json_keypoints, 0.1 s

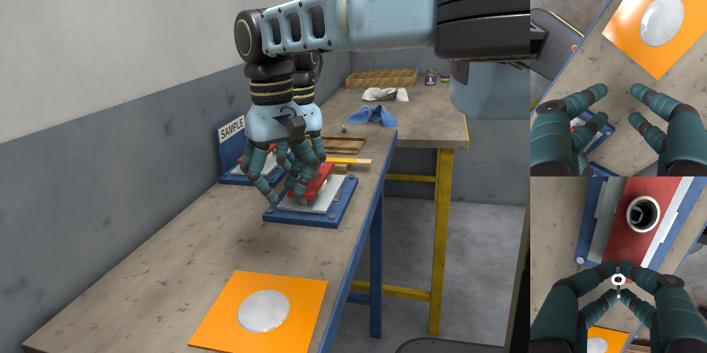R 398 141 97, 2 0 -100, -97 -25 -2, 0, tips 19 -8 130, 19 6 131, -19 7 131, -19 -7 130. L 393 302 134, 0 -1 -100, 82 58 -1, 23, tips 19 20 131, 19 -20 131, -19 -20 131, -19 20 131. Base. Camera 235 839 378, 30 -88 -37, -95 -28 -10
{"right": {"points": [395.4, 140.9, 216.7, 407.2, 143.5, 96.9, 387.8, 138.5, 96.5], "thumb": [18.8, -7.7, 130.0], "index": [18.6, 6.4, 130.8], "middle": [-18.6, 7.0, 130.7], "ring": [-18.6, -7.0, 130.5]}, "left": {"points": [393.5, 302.3, 254.5, 410.7, 314.2, 134.3, 375.3, 289.1, 134.6], "thumb": [18.8, 20.0, 130.9], "index": [18.6, -19.7, 130.8], "middle": [-18.6, -19.9, 131.1], "ring": [-18.6, 19.6, 131.0]}, "base": [0.0, 0.0, 0.000]}

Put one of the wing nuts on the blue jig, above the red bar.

{"right": {"points": [398.5, 142.4, 211.0, 407.4, 143.3, 91.0, 388.0, 138.3, 91.2], "thumb": [18.8, 6.5, 123.0], "index": [18.6, -16.6, 116.6], "middle": [-18.6, -15.0, 117.4], "ring": [-18.6, 15.1, 117.3]}, "left": {"points": [393.6, 302.0, 254.5, 410.9, 314.1, 134.3, 375.2, 288.9, 134.6], "thumb": [18.8, 19.7, 131.4], "index": [18.6, -20.0, 130.9], "middle": [-18.6, -20.3, 131.2], "ring": [-18.6, 19.7, 130.9]}}
